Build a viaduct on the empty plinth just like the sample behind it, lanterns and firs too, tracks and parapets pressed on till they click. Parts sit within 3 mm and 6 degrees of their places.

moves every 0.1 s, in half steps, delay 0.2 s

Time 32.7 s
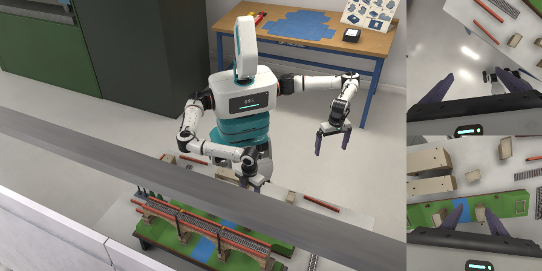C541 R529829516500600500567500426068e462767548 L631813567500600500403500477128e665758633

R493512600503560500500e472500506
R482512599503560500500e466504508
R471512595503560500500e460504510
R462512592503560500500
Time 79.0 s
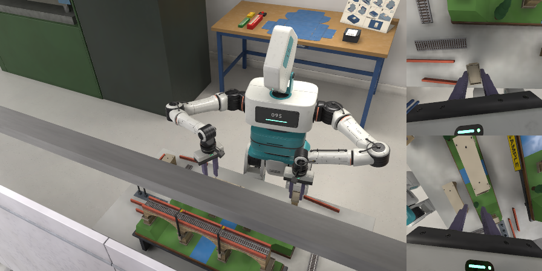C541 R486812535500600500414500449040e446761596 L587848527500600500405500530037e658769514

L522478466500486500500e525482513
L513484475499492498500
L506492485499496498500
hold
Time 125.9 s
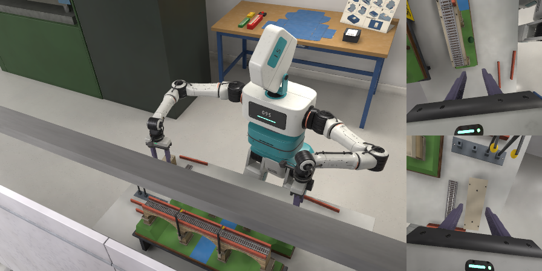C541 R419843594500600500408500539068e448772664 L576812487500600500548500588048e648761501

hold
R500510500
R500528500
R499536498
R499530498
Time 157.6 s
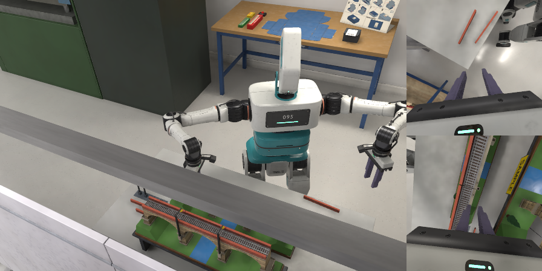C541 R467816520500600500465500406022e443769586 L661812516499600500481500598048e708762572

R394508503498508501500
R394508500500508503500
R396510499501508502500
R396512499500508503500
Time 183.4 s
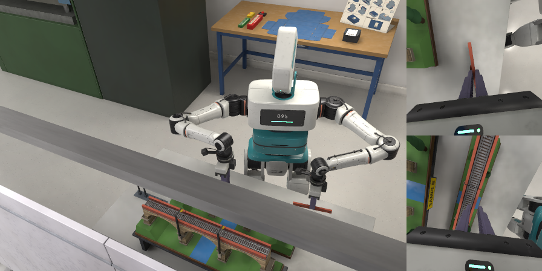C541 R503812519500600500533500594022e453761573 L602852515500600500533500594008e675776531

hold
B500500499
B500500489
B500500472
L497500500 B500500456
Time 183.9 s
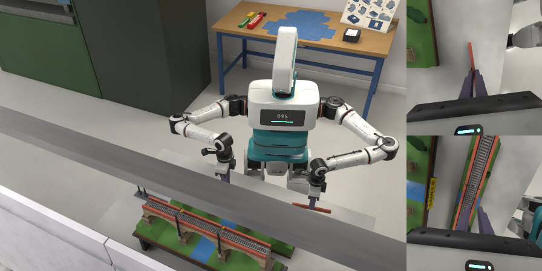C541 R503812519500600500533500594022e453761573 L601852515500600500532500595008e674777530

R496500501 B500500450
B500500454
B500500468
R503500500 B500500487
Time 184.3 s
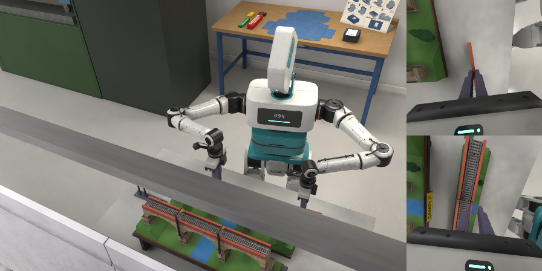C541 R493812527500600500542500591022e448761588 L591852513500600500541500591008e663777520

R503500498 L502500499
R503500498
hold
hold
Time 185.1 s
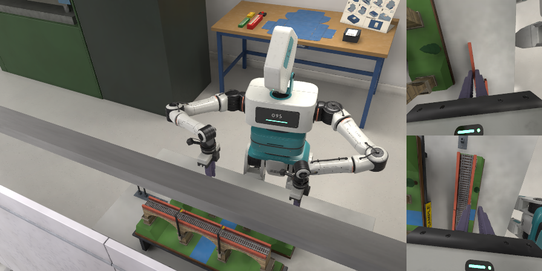C541 R484813534500600500545500589022e446762597 L583850512500600500548500588008e658776515

R395504527498450501500 L451424472
R395504530498450501500 L443432468
R395504530498450501500 L437438463
R393504528500450503500 L433442461e431466492
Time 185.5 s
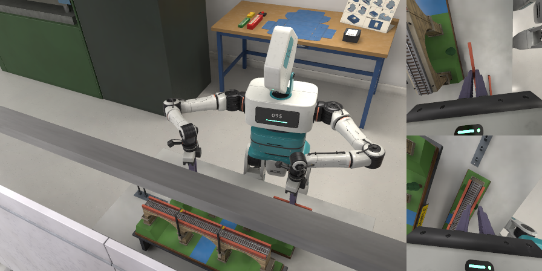C541 R463813540500600499513501599022e441764610 L575833508500600500548500588008e650769512

R393504528500450503500 L433450461e429468496
R395504530500450503500 L435458461e430474500
R395504530500450503500 L442474464
R395502527500448503500 L451488469
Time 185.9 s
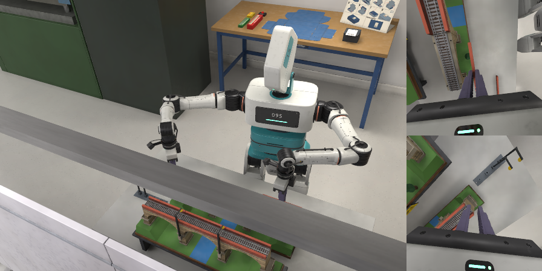C541 R440814547500600499475501597022e440766620 L561820500501600500548499588008e634762511

R395502527500448503500 L468506481
R396504529500450503500 L486518491
R399508526498452504500 L495516496
R405514524498454504500
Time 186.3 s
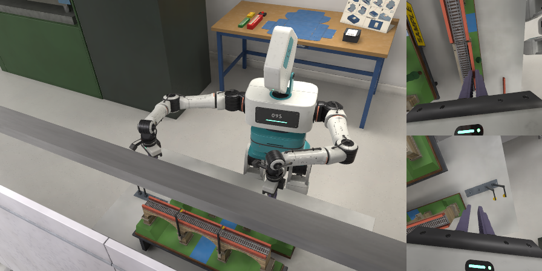C541 R416815553500600498441501580022e440766623 L550817494501600500548500588008e622760511

R417522520500460503500e504494482
R435530514501470504500
R459530506501480504500 L502500499
R480530503500490503500
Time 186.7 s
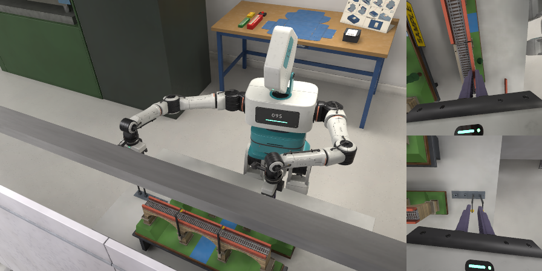C541 R396818559500600498417501556022e440766620 L550819493500600500548500588008e622761511

R493516500
hold
R500500497
hold
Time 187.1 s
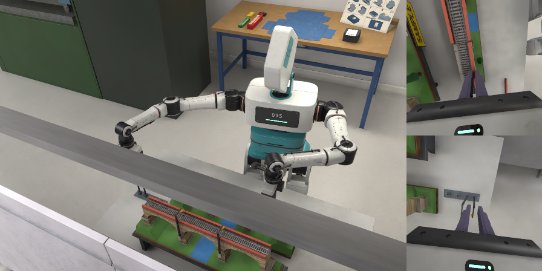C541 R390824561499600498412500548022e440767618 L550819493500600500548500588008e622761511

hold
L498504501
L497506502
L497508502
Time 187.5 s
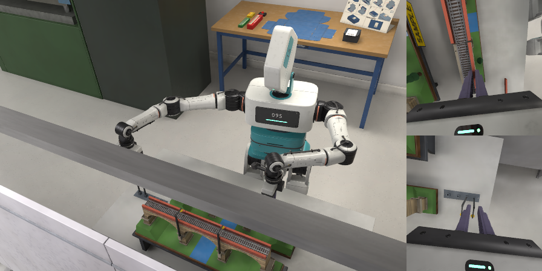C541 R390824560498600498412500548022e440767618 L550819493500600500548500588008e622761511

L498510501
L500512500
L500510500
L500506500
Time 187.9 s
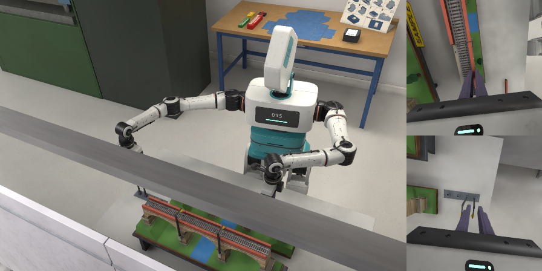C541 R390824560498600498412500548022e440767618 L549821493500600500548500588008e622762511

hold
hold
L500512500
R500500500 L498518501500500500500
L497518500
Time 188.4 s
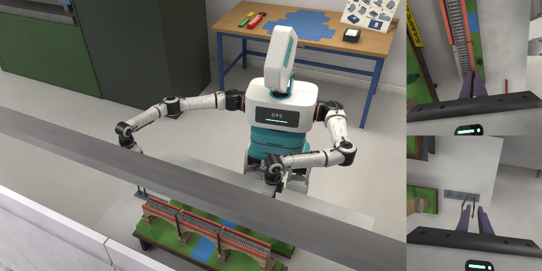C541 R390824560498600498412500548022e440767618 L549822493500600500548500588008e622762511

hold
hold
L499510498
L499504498
L497500500
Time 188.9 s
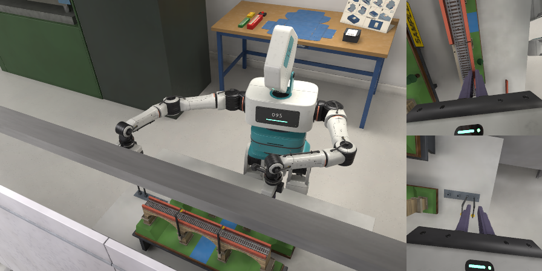C541 R390824561498600497412500548022e440767618 L549822494500600500548501588008e622762511

L498496501
hold
hold
hold
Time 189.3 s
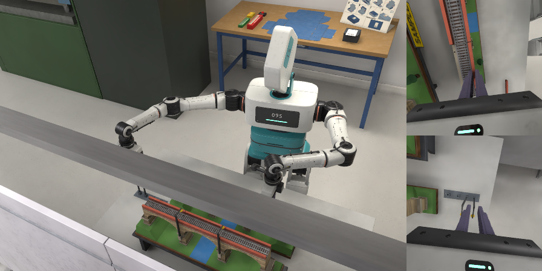C541 R390824560498600498413500548022e440767618 L549822494500600500548500588008e622762511

L499500498498500501514
L499502498
L500502500500500500500
hold
hold
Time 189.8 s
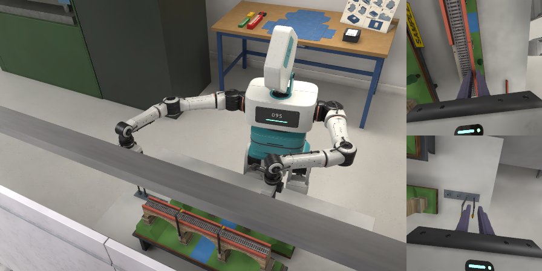C541 R390824560498600498412500548022e440767618 L549822494500600499548501588022e622762511

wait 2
L503476500
L510452500
L539450505
L571468511e573480500
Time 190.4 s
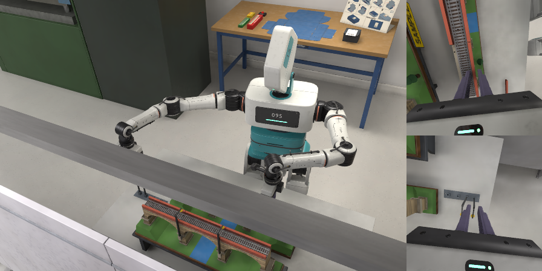C541 R390824560498600498412500548022e440767618 L549820494500600499548501588022e622762511

L591498514e591496501
L595528516
L593544517
L592550515
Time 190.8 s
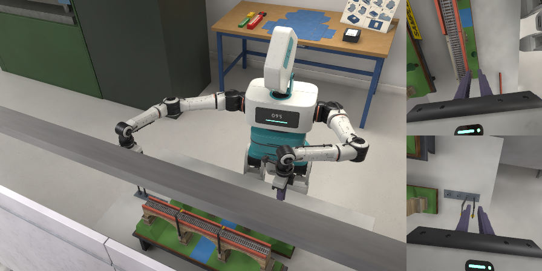C541 R390824560499600498412500548022e440767618 L563813495499600499548501588022e636758511

L591552514
L592550515
L592550515
L591550514e581520541
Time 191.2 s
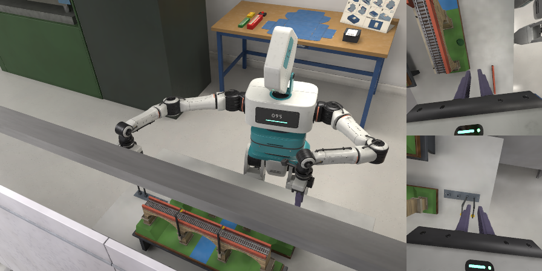C541 R390824560499600498412500548022e440767618 L583824499499600499548501588022e656765514

L588552513e577514545
L581556514502500499500
L568560511
L557564509
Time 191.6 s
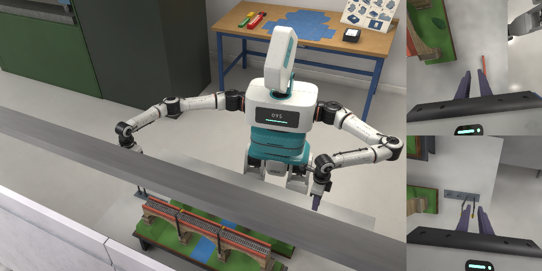C541 R390824560499600498412500548022e440767618 L603835502499600499548501588022e675770524

L542564506
L528560504
L514548502
L506534501
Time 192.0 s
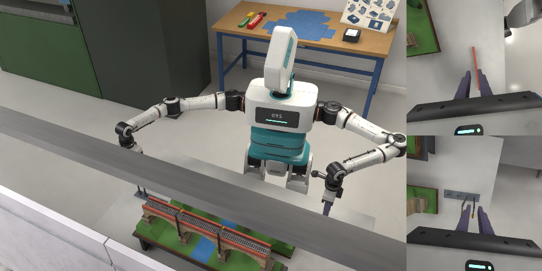C541 R390824560499600498412500548022e440767618 L616849504500600500548500588022e685774532

L503518500
L500506500
hold
hold
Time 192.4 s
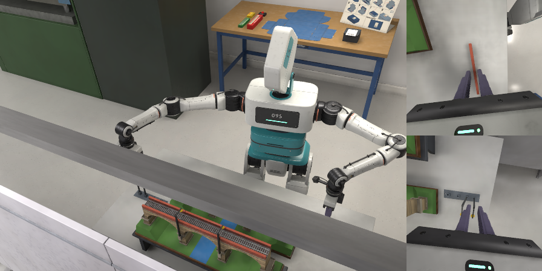C541 R390824560498600498412500548022e440767618 L618857504500600500548500588022e686776533

L500512500
L502524499
L502526499
L500518500
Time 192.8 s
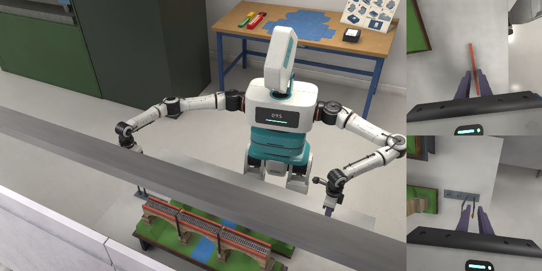C541 R390824560498600498412500548022e440767618 L618859504500600500548500588022e686777533

L500510500
hold
L500500500
hold
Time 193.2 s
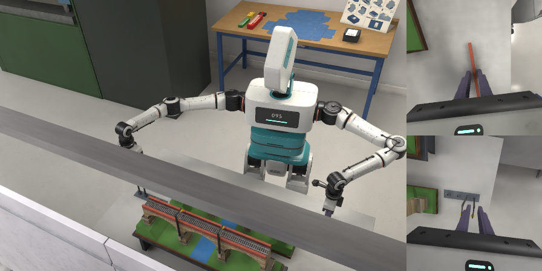C541 R390824560498600498412500548022e440767618 L618862504500600500548500588022e686778533

L500500500500500500479
hold
hold
hold
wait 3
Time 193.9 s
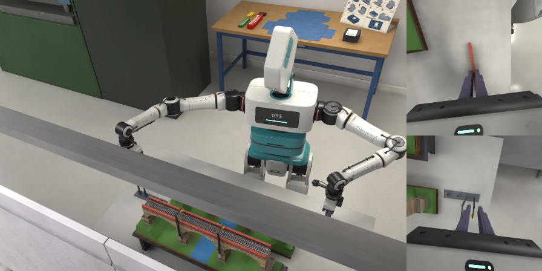C541 R390824560498600498412500548022e440767618 L618862504500600500548500588008e686778533

hold
L500468500
L500432500
L497408500e507466502
L493398498
L481396495
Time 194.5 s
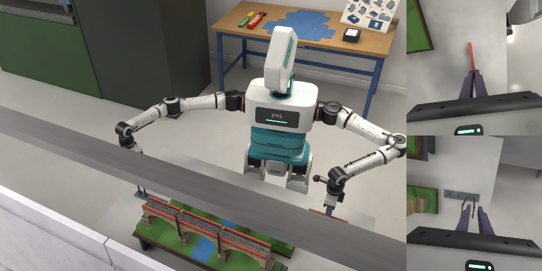C541 R390824560498600498412500548022e440767618 L618852504500600499548501588008e687776533

L463402491
L442414484
L426428478
L412446474e419468446
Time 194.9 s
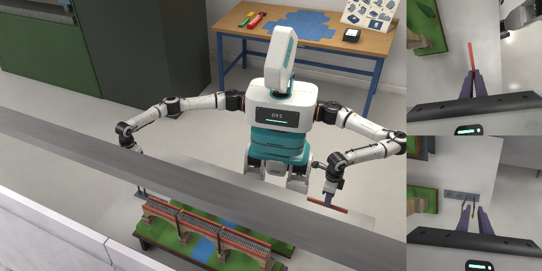C541 R390824560498600498412500548022e440767618 L612830502500600500548501588008e684769530

L403460471
L400468471
L400472471
L399472469
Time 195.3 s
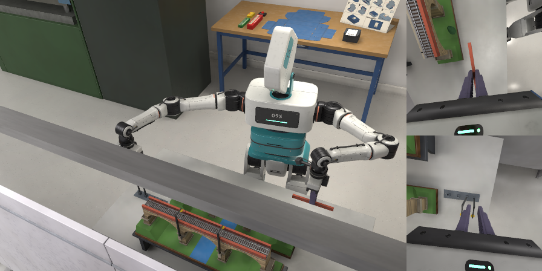C541 R390824560498600498412500548022e440767618 L592819497501600501548499588008e666763518

L399472469
L400474471
L400476471
L401486469e398480505
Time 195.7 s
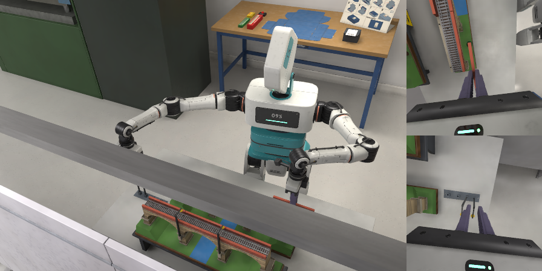C541 R390824560498600498412500548022e440767618 L573813491501600501548499588008e643759512

L408500472
L426524476
L448542482
L473546488
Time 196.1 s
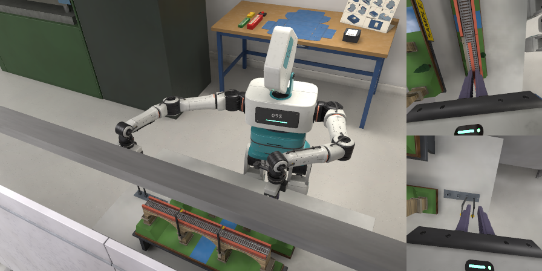C541 R390824560498600498412500548022e440767618 L551810485501600501548499588008e619756512

L492538493
L500520497
L500506500
hold
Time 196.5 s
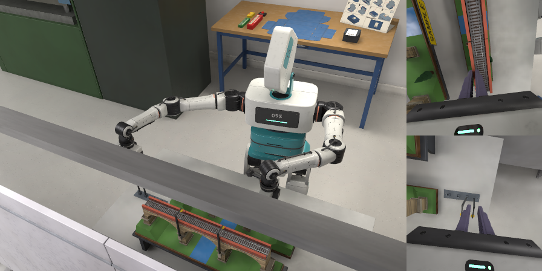C541 R390824560498600498412500548022e440767618 L544819483500600500548500588008e612760513

L500500500
hold
L497502500
L494506502
L495510504
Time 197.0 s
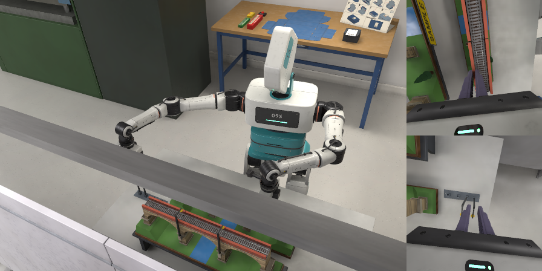C541 R390824560498600498412500548022e440767618 L544819483500600500548500588008e612761513

L498510501
L502510499
L502510499
hold
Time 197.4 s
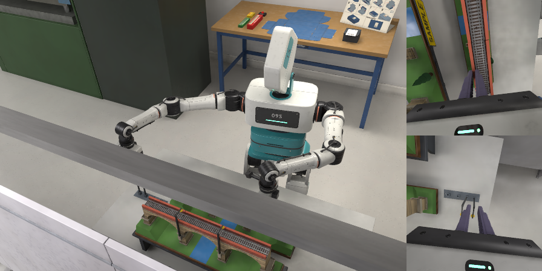C541 R390824560498600498412500548022e440767618 L543821483500600500548500588008e611762513

hold
L500512500
L500518500
L500518500500500500500
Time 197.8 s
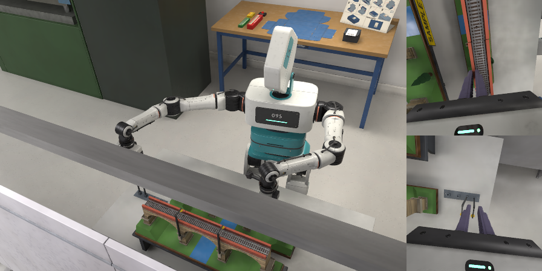C541 R390824560498600498412500548022e440767618 L543822483500600499548501588008e612762513

hold
hold
L500510500
L500502500
L500498500
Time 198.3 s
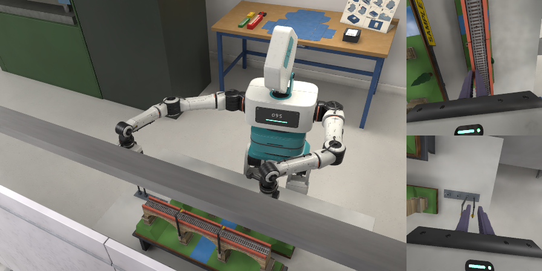C541 R390824561498600497412500548022e440767618 L543822483499600499548501588008e612763513

L500496500
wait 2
L498498501500500500514
L498502501
L500502500
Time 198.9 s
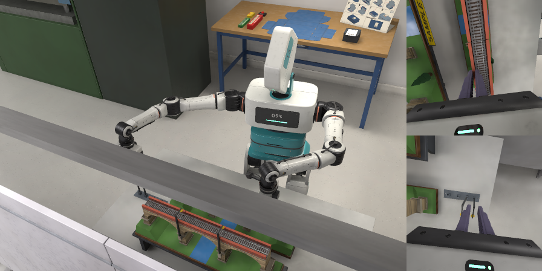C541 R390824560498600498412500548022e440767618 L543822483500600499548501588008e612763513

hold
hold
hold
hold
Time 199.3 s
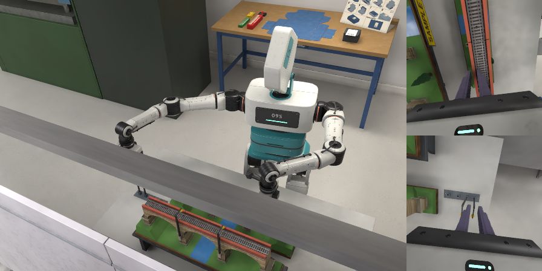C541 R390824560498600498412500548022e440767618 L543822483500600499548501588022e612763513

hold
R500520500500498500500 L500478500
R499540498 L507454502
R497548500 L528440507e529464498
R500544500 L553440510
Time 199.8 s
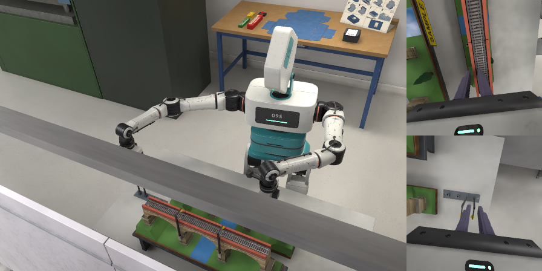C541 R390827560499600498412500548022e440768618 L543819483500600499548501588022e612762513

R500536500 L576458515
R500526500 L589480521
R499514498 L594496521
R500504500 L596506520
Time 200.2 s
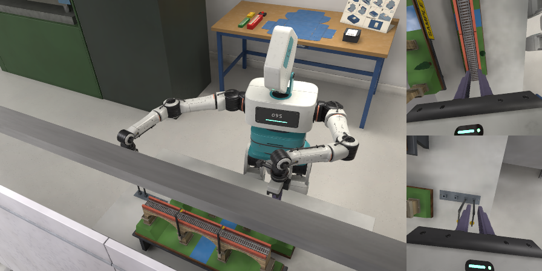C541 R390836560499600498412500548022e440771618 L556808486499600499548501588022e623756512

L596512520e596506510
L597514522
L591512521
L585512519
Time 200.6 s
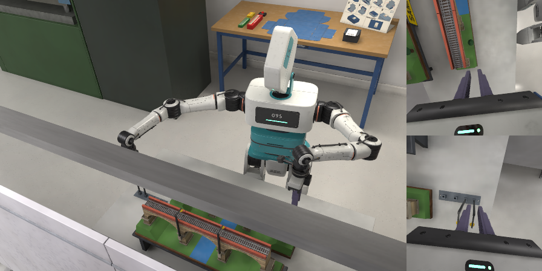C541 R390837560499600498412500548022e440771618 L577810490499600499548502588022e645757512

L573510517503500498500
L561508514
L546506511
L532504506
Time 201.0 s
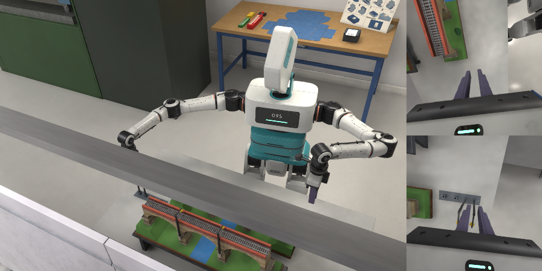C541 R390837560499600498412500548022e440771618 L594812494500600499548501588022e663760517

L515502504
L504500502
hold
hold
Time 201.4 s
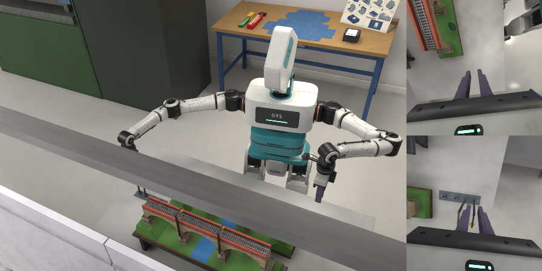C541 R390837560499600498412500548022e440771618 L600812495500600500548500588022e669761520

R500500500500500500494
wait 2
R500500500500500500494
R500500500500500500494
R500500500500500500496
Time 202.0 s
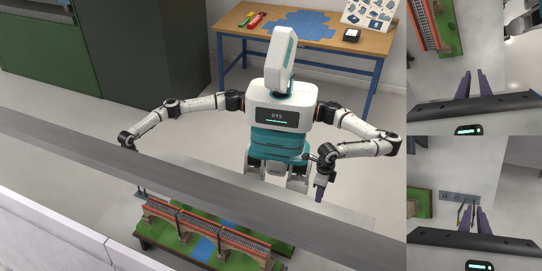C541 R390837560499600498412500548016e440771618 L600812495500600500548500588022e669761520

R500500500500500500497
hold
hold
R500500500500500500497
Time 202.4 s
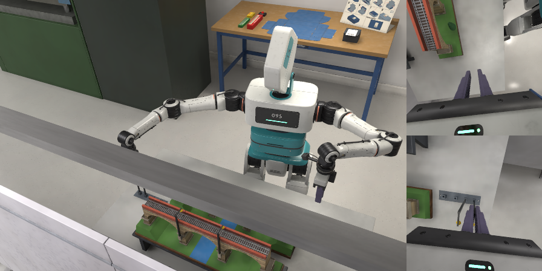C541 R390837560499600498412500548006e440771618 L600812495500600500548500588022e669761520

hold
hold
R500480500500500500504
R500456500
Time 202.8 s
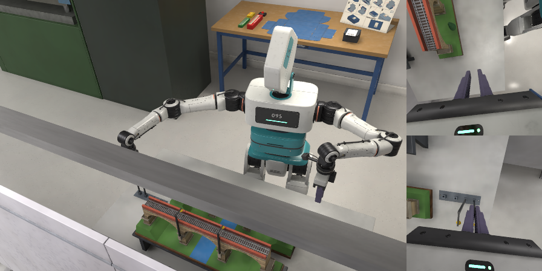C541 R390837560499600497412500548005e440771618 L600812495500600500548500588022e669761520

R500432500
R500418500
R500406500
R500398500
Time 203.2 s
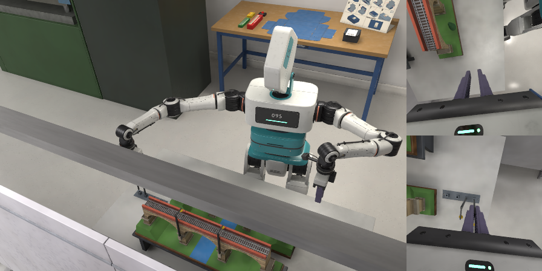C541 R390826560499600497412500548005e440769618 L600812495500600500548500588022e669761520

R502394499
R505396496
R517400489
R535410481
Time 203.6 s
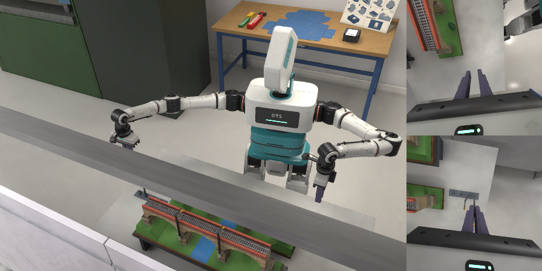C541 R390803560499600497412501548005e441761613 L600812495500600500548500588022e669761520

R557434466e511468494
R576460455e504476502
R587488452502500499500e500494507
R591508448e498502504
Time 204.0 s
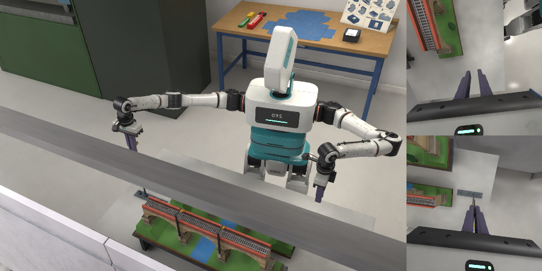C541 R399786554498600497412499548005e444752608 L600812495500600500548500588022e669761520

R591520448e498502501 L500500500
R593522447
R592522445
R590524447500500497500
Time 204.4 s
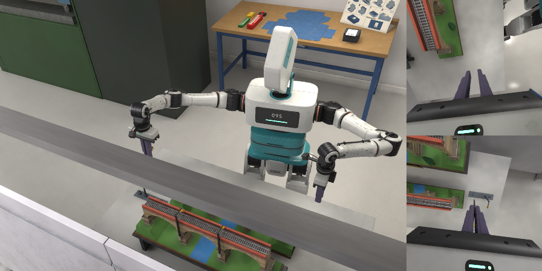C541 R416786545498600498412499548005e444751609 L600812495500600500548500588022e669761520

R590522447
R591520448
R591520448
R590520447500500497500
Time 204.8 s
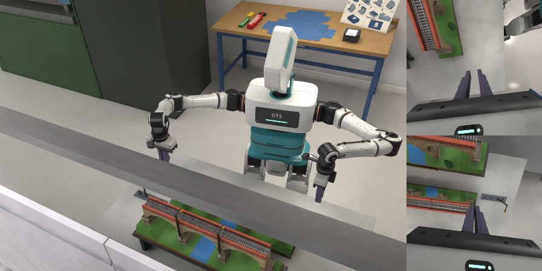C541 R439791531498600498412499548005e445752603 L600812495500600500548500588022e669761520

R590520447e524496452
R590520447e527494449
R590520449500500500500e532496446
R588520448e536498445
